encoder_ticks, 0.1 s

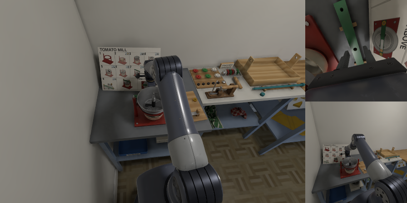R joints 0 72 47 0 62 96, 679 5 44, 0 0 -100, 100 -10 0, 44. Torso joints 577. Base. Head -12 51. Camera 16 137 777, 61 -13 -78, -21 -98 0
2043,2865,2578,2045,2748,3142,44,577,0,0,2048,1909,2628

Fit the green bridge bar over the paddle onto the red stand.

2043,2875,2595,2044,2715,3149,44,577,0,0,2048,1911,2628
